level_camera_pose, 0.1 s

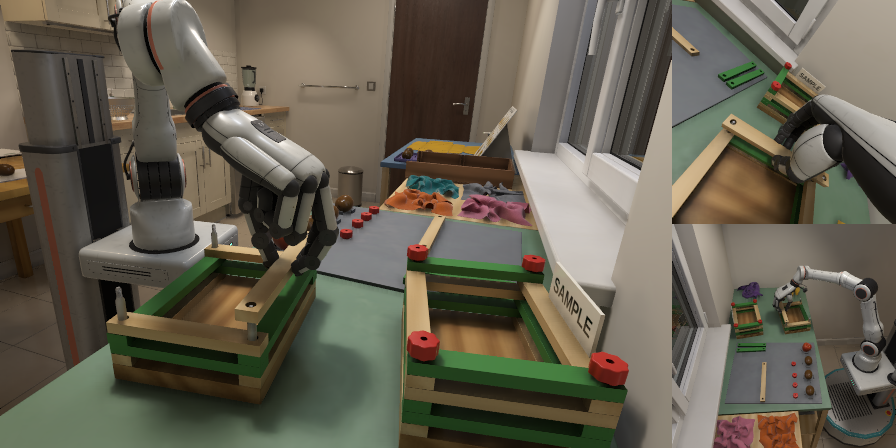R -58 221 511, 1 100 1, 98 0 -20, 20, tips 21 45 176, 33 86 178, 9 86 178, -14 61 80, -31 59 72. Base. Camera 347, 1 32 95, 100 -4 0
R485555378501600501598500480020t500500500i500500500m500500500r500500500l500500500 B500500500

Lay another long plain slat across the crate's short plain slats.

R486559378501600501598499480005t504536486i497481494m499483492l501500500
